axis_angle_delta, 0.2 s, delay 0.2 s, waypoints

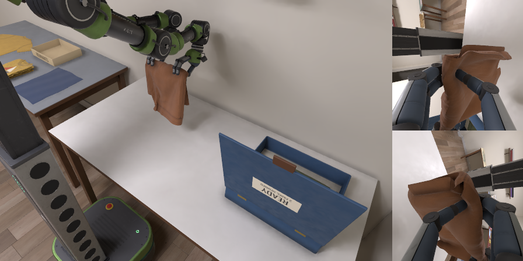R 560 -142 341, -88 -1 -47, -46 22 86, 3, tips 0 9 139, 12 29 146, -12 29 146. L 558 30 341, -84 -1 -54, 54 0 -84, 3, tips 0 3 142, 12 -18 147, -12 -16 147. Base. Camera -228 -844 965, 59 45 -67, 62 -78 2

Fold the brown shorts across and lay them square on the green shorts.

right position: 0.0 -0.1 0.0; rotation: 0.74 0.58 -0.35 0.2; gripper: 0.0; thumb: 0.0 1.0 -0.6; index: 0.0 -1.5 -0.4; middle: 0.0 -1.5 -0.4
left position: 0.0 -0.1 0.0; rotation: 0.91 0.24 -0.34 0.2; gripper: 0.0; thumb: 0.0 -1.8 -1.0; index: 0.0 1.9 -0.8; middle: 0.0 1.9 -0.8
base: 0.0 -6.3 0.0
